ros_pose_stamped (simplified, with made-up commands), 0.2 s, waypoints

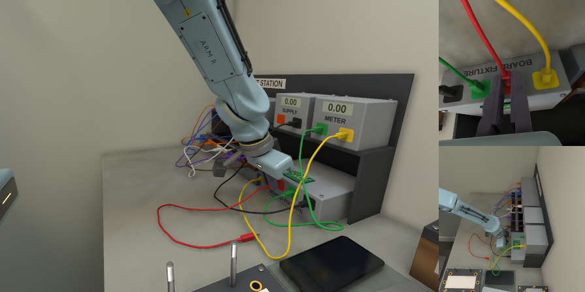R 694 -67 56, 41 0 -91, 1 100 0, 9. Base. Camera 380 -433 275, 44 85 -28, 89 -45 2
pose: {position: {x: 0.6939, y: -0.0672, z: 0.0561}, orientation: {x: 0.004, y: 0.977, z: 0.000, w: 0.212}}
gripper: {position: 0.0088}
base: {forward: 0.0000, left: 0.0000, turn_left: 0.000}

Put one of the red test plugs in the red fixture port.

pose: {position: {x: 0.6989, y: -0.0671, z: 0.0562}, orientation: {x: 0.003, y: 0.977, z: 0.000, w: 0.213}}
gripper: {position: 0.0000}
base: {forward: 0.0000, left: -0.0002, turn_left: 0.000}
